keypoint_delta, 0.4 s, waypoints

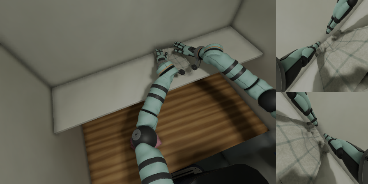R 181 636 594, -18 94 29, -51 -34 79, 25, tips 47 87 62, 22 120 81, 4 129 85. L 57 636 547, -5 94 33, 15 33 -93, 25, tips 47 -87 62, 22 -121 81, 3 -129 86. Base. Camera 1003, -9 85 52, 99 11 0

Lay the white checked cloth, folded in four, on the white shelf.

R498529506495498504500501497t500500500i500499501m500500500 L499528507499498504501501496t501500500i500501500m500500500 B500500500
